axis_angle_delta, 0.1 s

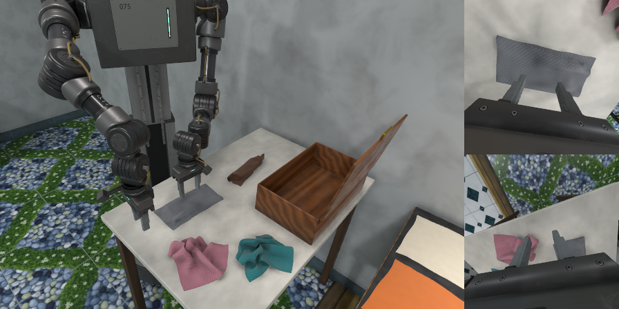R 612 -135 142, 1 0 -100, -94 -34 0, 43. L 449 51 76, 0 0 -100, 37 -93 0, 60. Base. Camera 1277 -128 822, -76 31 -57, 36 93 4

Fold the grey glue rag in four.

right position: 0.0 -0.1 0.0
left position: 0.2 -0.2 -1.9; rotation: 0.00 -0.13 0.99 0.5
base: 0.0 0.0 0.0
